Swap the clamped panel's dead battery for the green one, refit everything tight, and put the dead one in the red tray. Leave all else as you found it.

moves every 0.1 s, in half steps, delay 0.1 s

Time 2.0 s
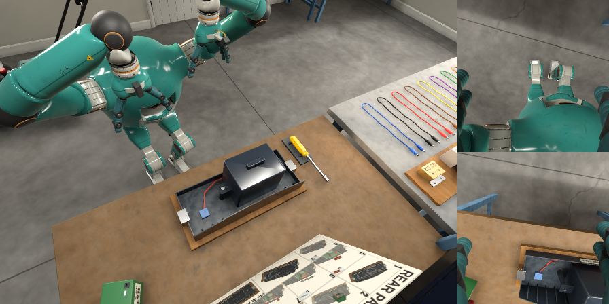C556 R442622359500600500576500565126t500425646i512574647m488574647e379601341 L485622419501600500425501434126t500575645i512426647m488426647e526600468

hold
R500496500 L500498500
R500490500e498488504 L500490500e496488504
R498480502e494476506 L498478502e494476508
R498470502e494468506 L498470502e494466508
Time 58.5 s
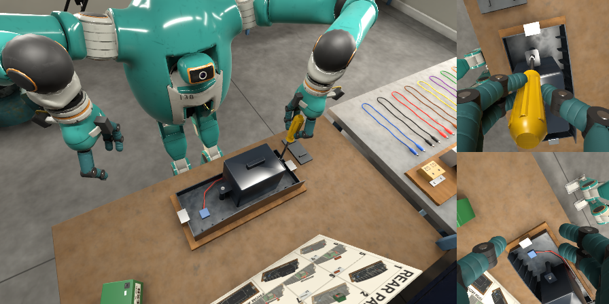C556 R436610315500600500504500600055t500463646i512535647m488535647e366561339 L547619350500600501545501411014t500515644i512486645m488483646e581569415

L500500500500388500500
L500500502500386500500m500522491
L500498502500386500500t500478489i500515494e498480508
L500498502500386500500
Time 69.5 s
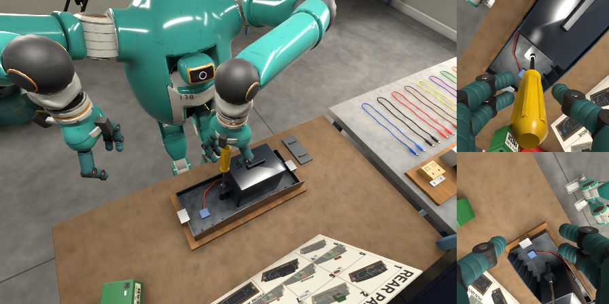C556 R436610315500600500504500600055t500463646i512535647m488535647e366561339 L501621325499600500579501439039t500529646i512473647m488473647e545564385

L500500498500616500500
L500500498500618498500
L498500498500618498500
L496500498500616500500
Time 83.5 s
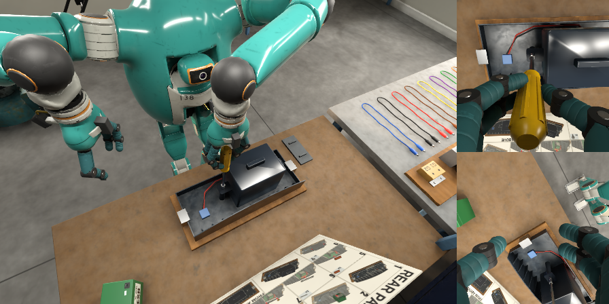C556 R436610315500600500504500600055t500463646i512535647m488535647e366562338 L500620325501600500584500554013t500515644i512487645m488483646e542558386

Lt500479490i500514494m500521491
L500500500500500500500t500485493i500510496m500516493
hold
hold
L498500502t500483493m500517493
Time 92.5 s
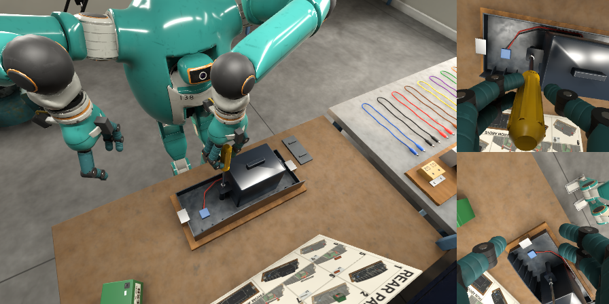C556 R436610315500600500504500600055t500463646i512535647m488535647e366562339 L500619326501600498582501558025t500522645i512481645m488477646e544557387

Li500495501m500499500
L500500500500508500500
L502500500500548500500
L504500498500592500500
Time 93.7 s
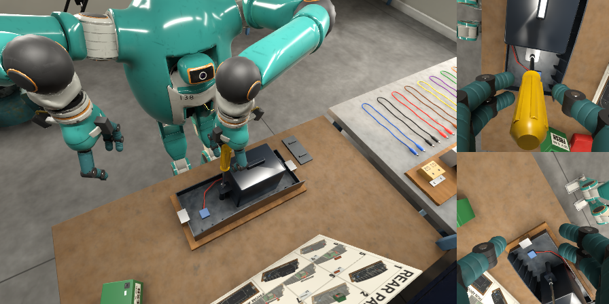C556 R436610315500600500504500600055t500463646i512535647m488535647e366562339 L501619325499600500539501408039t500529646i512473647m488473646e546567384

L498500498500618498500
L496502498500618500500
L496502498500616500500
L496500498500616500500
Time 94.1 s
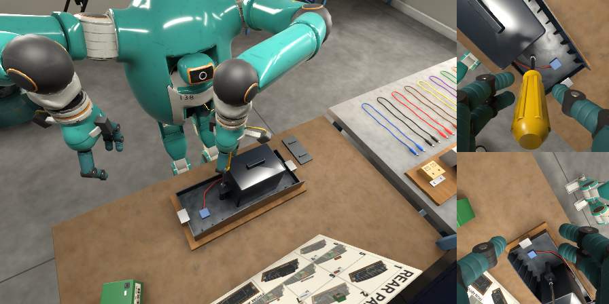C556 R436610315500600500504500600055t500463646i512535647m488535647e366562339 L501620324500600501453501412039t500529646i512473647m488473646e545570382

L496500500500616500500
L496500502500616500500
L498500502498618500500
L498500502498616500500
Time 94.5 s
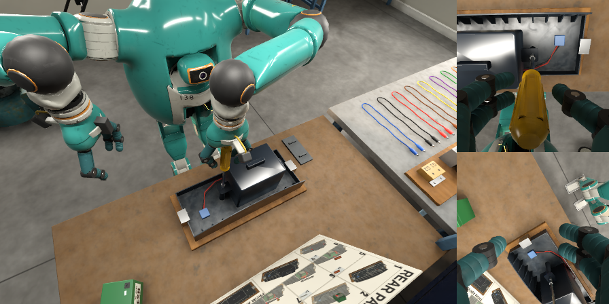C556 R436610315500600500504500600055t500463646i512535647m488535647e366562339 L500619324501600501405501469039t500529646i512473647m488473646e544572382

L500500502500616500500
L500500502500616500500
L500500502500618500500
L500500502500616500500
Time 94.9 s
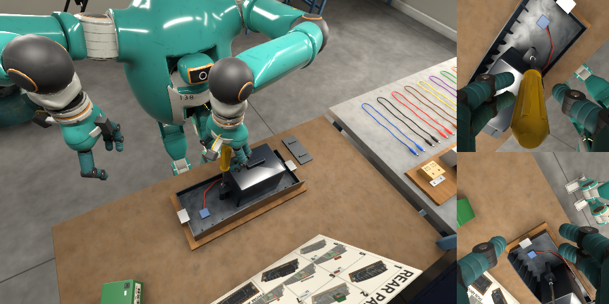C556 R436610315500600500504500600055t500463646i512535647m488535647e366562339 L500619325501600500422501562039t500529646i512473647m488473646e545574382

L500500502502616500500
L500500502502610500500
L500500500500568502500
L502500500500524500500
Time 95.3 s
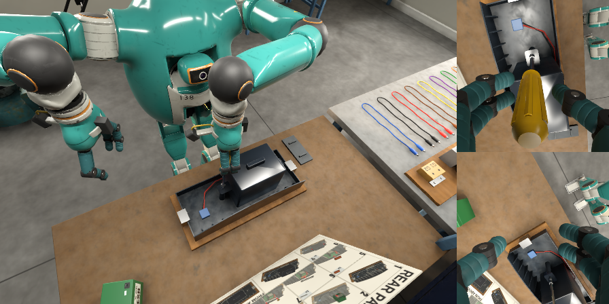C556 R436610315500600500504500600055t500463646i512535647m488535647e366562339 L500619325501600500491500600039t500529646i512473647m488473646e546576381

L502500500
hold
Lt500495500i500504500m500504500
Lt500487500i500512500m500512500
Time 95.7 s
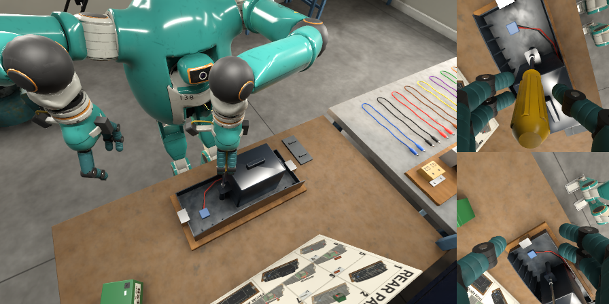C556 R436610315500600500504500600055t500463646i512535647m488535647e366562339 L500619325501600500496500600038t500528646i512473647m488474646e546576381

Li500512500
Lt500495498i500504499m500504499
Lt500482492i500514495m500513495
Lt500473486i500520491m500521491
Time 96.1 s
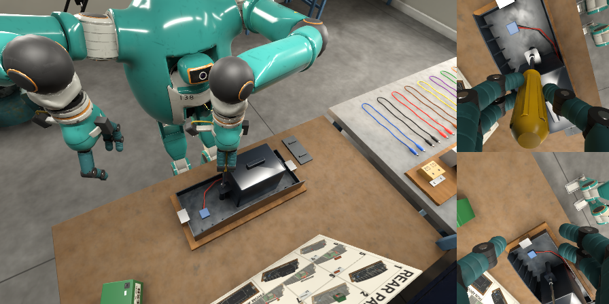C556 R436610315500600500504500600055t500463646i512535647m488535647e366562339 L500619325501600500496500600019t500519645i512483646m488482646e546576381

L500500500500492500500t500469483i500524489m500526488
L500500500500454500500t500470482i500524489m500528487
L498498500500412500500t500475487i500519492m500524490
L498498498500394500500t500477489i500517493m500522491
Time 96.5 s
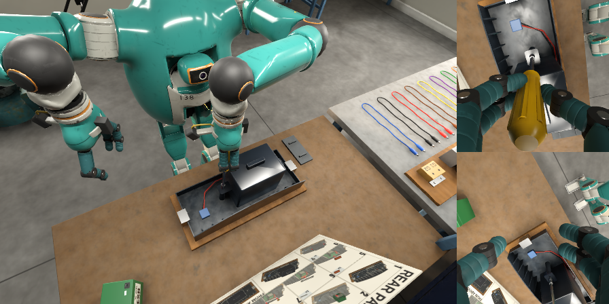C556 R436610315500600500504500600055t500463646i512535647m488535647e366562339 L500620325501600500462500593013t500515644i512486645m488483646e545575381

L500498498498392500500t500475487i500519492m500524490
L500498498498390500500t500473485i500521490m500526488
L500500500500388500500t500472484i500522490m500527488
L500500500500390500500i500521490m500526488
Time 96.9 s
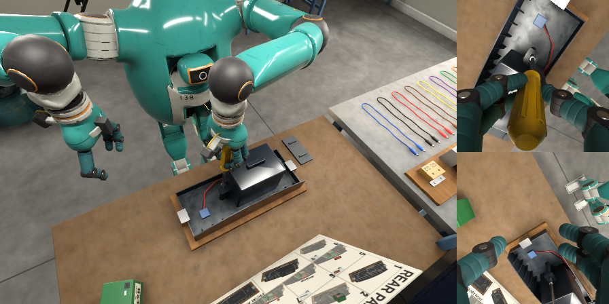C556 R436610315500600500504500600055t500463646i512535647m488535647e366562339 L500619325501600500406501535013t500515644i512487645m488483646e545574382

L500498498500390500500t500473485i500520490
L502498498500390500500t500474486i500520491m500525489
L502500500500390498500
L502498500500390498500i500519491e496482504
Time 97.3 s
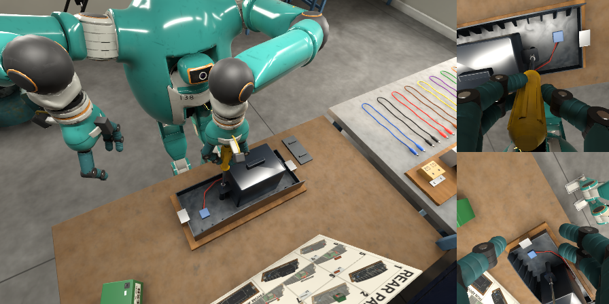C556 R436610315500600500504500600055t500463646i512535647m488535647e366562339 L500619324501600501411502454013t500515644i512487645m488483646e545572382

L502498500500390500500m500524489
L502500500500390500500t500475487
L502500500500390500500
L502498500500390500500
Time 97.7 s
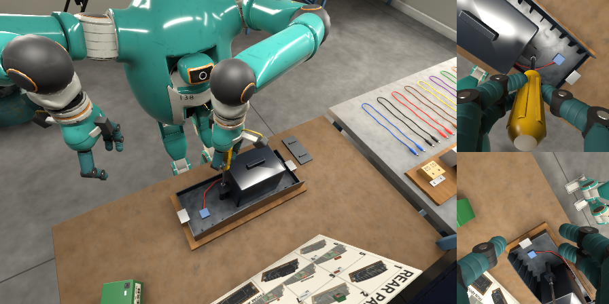C556 R436610315500600500504500600055t500463646i512535647m488535647e366562339 L500619324501600501474502404013t500515644i512487645m488483646e544569383

L502498502500390500500
L500500502500390500500
L500500502500390500500
L500498502500390500500
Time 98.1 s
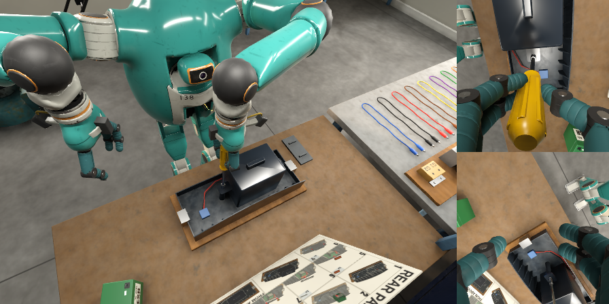C556 R436610315500600500504500600055t500463646i512535647m488535647e366562339 L500619325499600501554501416013t500515644i512487645m488483646e545566384

L500498502500390500500
L500498500500390500500
L500500502500390500500
L500500502500390500500
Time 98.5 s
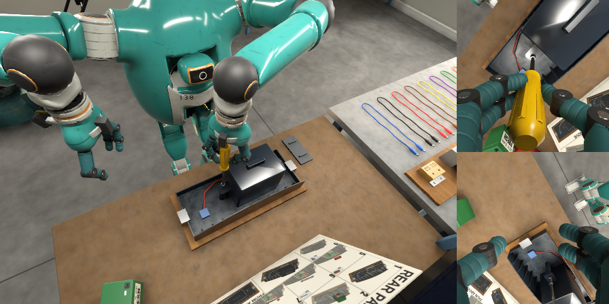C556 R436610315500600500504500600055t500463646i512535647m488535647e366562339 L500619325499600500599501483013t500515644i512487645m488483646e545563385

L500498502500398502500
L500498500500436500500
L500500500500476500500
Lt500478489i500517492m500522490
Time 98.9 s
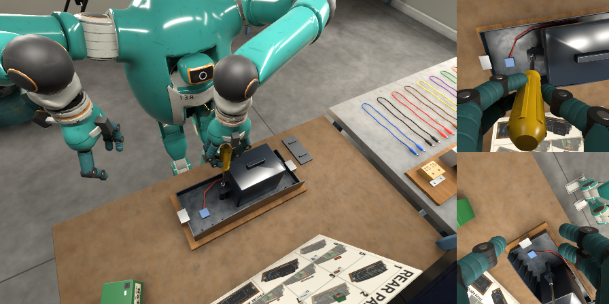C556 R436610315500600500504500600055t500463646i512535647m488535647e366562339 L500619325499600500595501532013t500515644i512487645m488483646e544560386

Lt500484493i500513494m500518493
L500498500
L500492500
L498484500
L496466504
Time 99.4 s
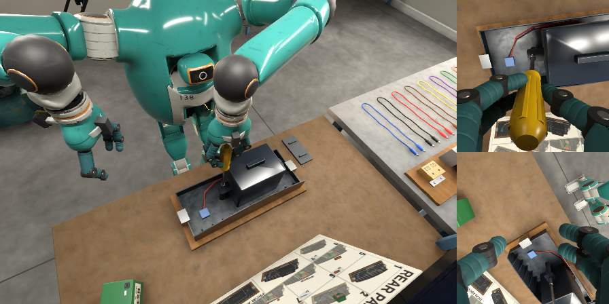C556 R436610315500600500504500600055t500463646i512535647m488535647e366562339 L500618325499600500595501532014t500516644i512487645m488483646e544560386

L492446510500504500500
L491422524500518498500t500481491i500514494m500519492
L497408542502532498500t500478490i500516493m500521491
L535430559502538498500t500476488i500518492m500523490
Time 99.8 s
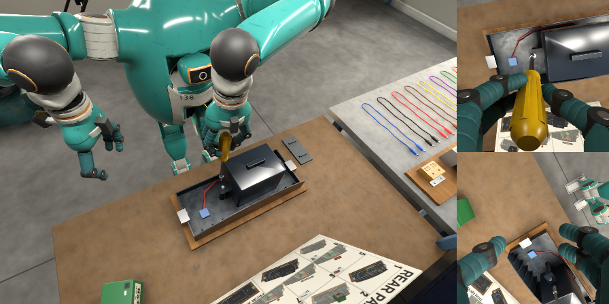C556 R436610315500600500504500600055t500463646i512535647m488535647e366562339 L499605329500600499597500523014t500516644i512487645m488483646e543552390

L575464568500540500500e579478560
L599486570500540500500
L603494570502540500500
L601502568502540500500
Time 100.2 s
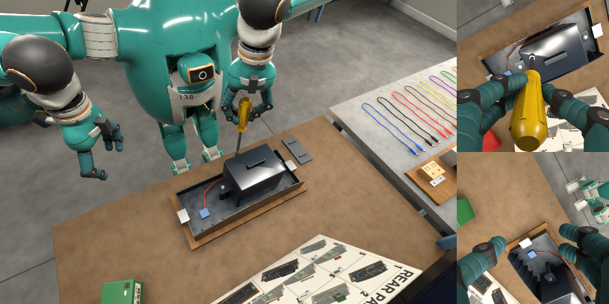C556 R436610315500600500504500600055t500463646i512535647m488535647e366561339 L515597344500600499600500493013t500515644i512487645m488483646e562550404

L601498568502540500500t500477489i500517492
L601498568502540500500
L601498568502540500500
L603498570500540500500
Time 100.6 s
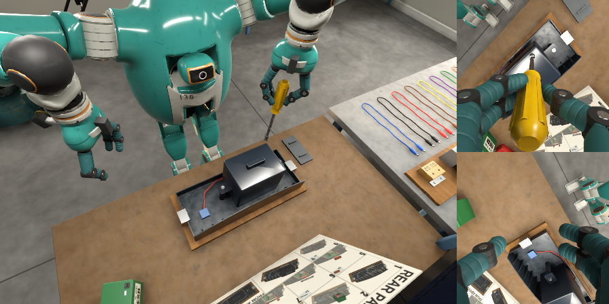C556 R436610315500600500504500600055t500463646i512535647m488535647e366561339 L537597359500600500593500463013t500515644i512487645m488483646e579554422

L603498568500540500500
L601498568502540500500
L601498568502540498500
L601498568500540498500e520514590
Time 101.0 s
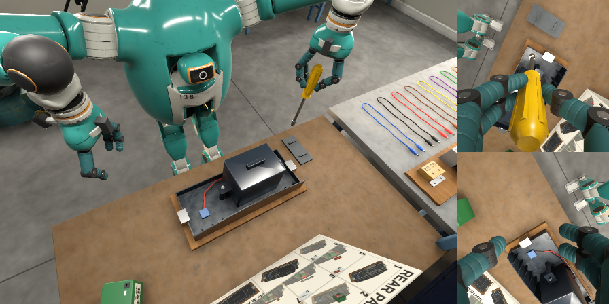C556 R436610315500600500504500600055t500463646i512535647m488535647e366561339 L560596374499600500578500437013t500515644i512487645m488483646e588560443

L595498564500538500500t500478489m500522490
L559498541500524500500
hold
hold
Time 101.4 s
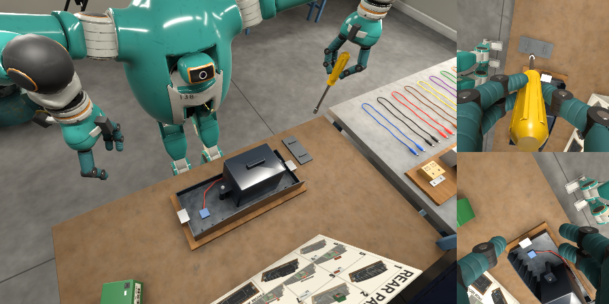C556 R436610315500600500504500600055t500463646i512535647m488535647e366561339 L576596385499600499562500422013t500515644i512487645m488483646e589562454

L498500496502500498500
L500500500
R508500504500498500500t500504500i500496500m500496500
R544508511500492500500t500512500i500489500m500489500
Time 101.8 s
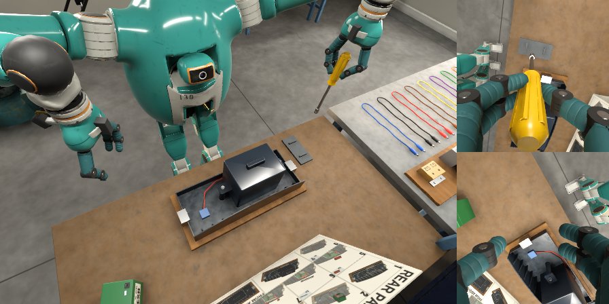C556 R436610315500600500503500600055t500463646i512535647m488535647e366561338 L576596385500600500562500421013t500515644i512487645m488483646e589562454

R584518518500486500500t500511498i500492499m500492499
R607524524500482500500t500502500i500497500m500497500
R613524526500480500500t500503499i500497499m500497499
R613522526500480498500t500517495i500486497m500486497e601494464
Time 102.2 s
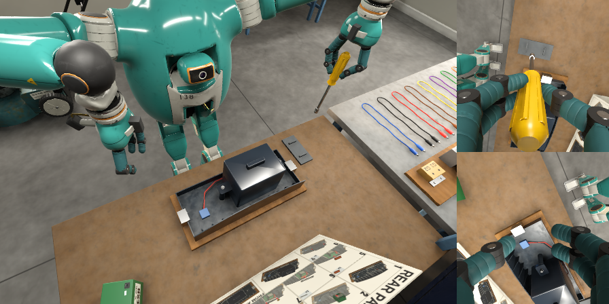C556 R455614319499600500492500600038t500472645i512527646m488527646e384561329 L576596385500600500562500422013t500515644i512487645m488483646e589562454

R611522526500480498500t500503500i500497500m500497500
R613524528500480500500t500509498i500492499m500492499
R613522528500480500500t500493503i500504502m500504502
R613524526500480498500e610508494
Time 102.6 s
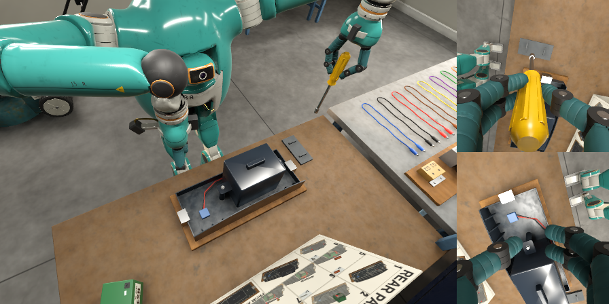C556 R480619325499600500477499597022t500481643i512520645m488520645e408562323 L576596385500600500562500422013t500515644i512487645m488483646e589562454

R613524526500480498500e610510502
R611522526498480498500e610514510
R613522526498480498500i500501500m500501500e608518518
R609522526500480498500e605520526
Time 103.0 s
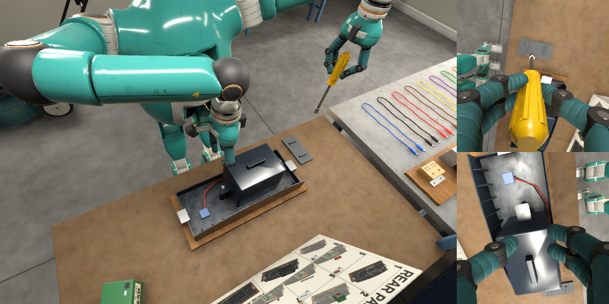C556 R504624331499600500463500593030t500475646i512523647m488523647e433564325 L576596385500600500562500422013t500515644i512487645m488483646e589562454

R599522524500482498500e595522530
R558514513498490498500
R518504504
R500498498500500498500
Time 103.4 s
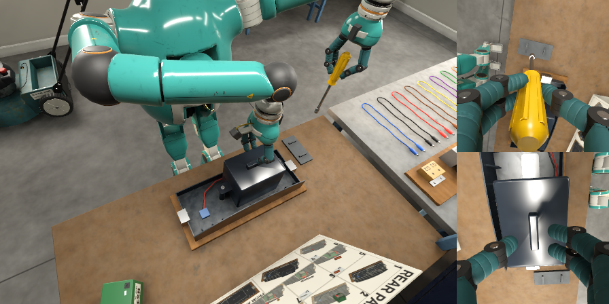C556 R521628335499600500453500588031t500475646i512524647m488524647e447568330 L576596385500600500562500422013t500515644i512487645m488483646e589562454

hold
hold
R510542510
R516580516
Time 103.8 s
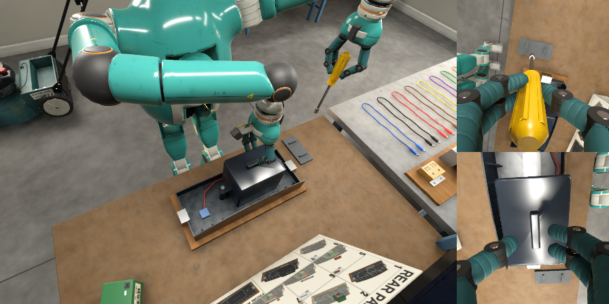C556 R521628335500600500453500588031t500475646i512524647m488524647e447569330 L576596385500600500562500422013t500515644i512487645m488483646e589562454

R510576514
R504544504t500504500i500495500m500495500e508516498
R500520500t500505500
Rt500505500i500494500m500494500
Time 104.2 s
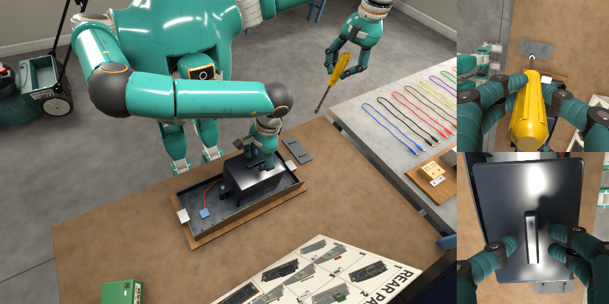C556 R523642337500600500453500588028t500477646i512522647m488522647e450575329 L576596385500600500562500422013t500515644i512487645m488483646e590562453

Rt500505500i500494500m500494500
Rt500505500i500494500m500494500 Lt500478490m500523490
Rt500505500i500494500m500494500
Rt500505500i500494500m500494500
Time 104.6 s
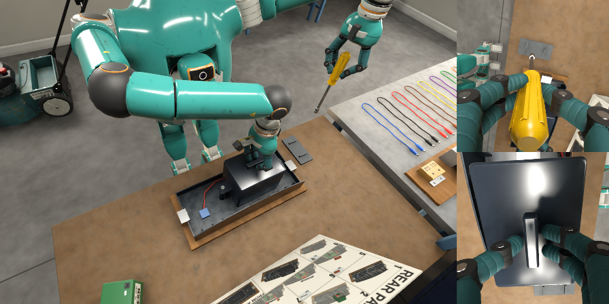C556 R523642337500600500453500588016t500482646i512516647m488516647e449575329 L576596385500600500562500422013t500515644i512487645m488483646e590562454

Rt500505500i500494500m500494500
Rt500502499i500498499m500498499
Rt500516492i500488494m500488494
Rt500530482i500477487m500477487 Lt500479490i500516492m500522490
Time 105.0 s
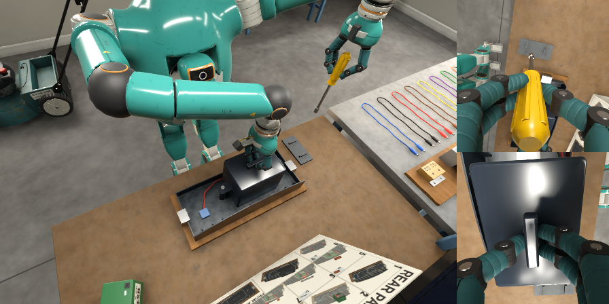C556 R523642337500600500453500588010t500485646i512512647m488512647e449575329 L576596385500600500562500422013t500516645i512488645m488483646e590562454

Rt500538473i500469482m500469482 Li500515493
Rt500537474i500470483m500470483 Lt500480491
Rt500536475 Lt500479491
hold
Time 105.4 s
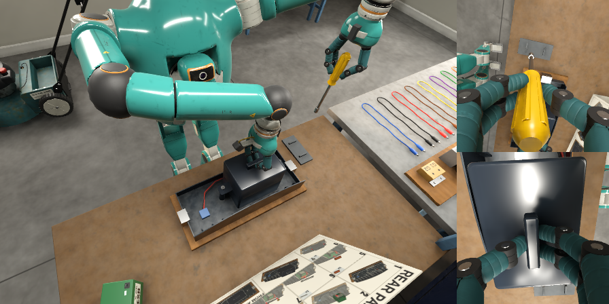C556 R523642337500600500453500588007t500487644i512511646m488511646e449575329 L576596385500600500562500421013t500516645i512488645m488483646e590562454

Rt500535476
hold
Lt500480491m500521491
R500496500
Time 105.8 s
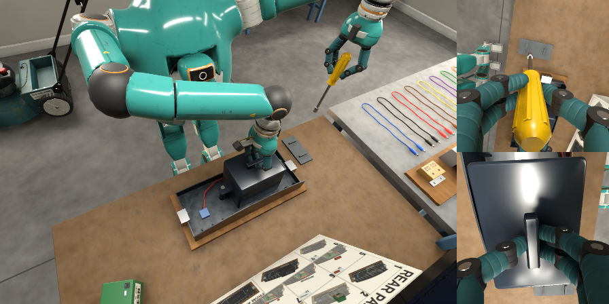C556 R523642337500600500453500588007t500487644i512511646m488511646e449575329 L576596385500600500562500422013t500516645i512488645m488484646e590562454

Lt500481491i500513494m500520491
R500498500
Lt500481492m500519492
R500498500
R500494500
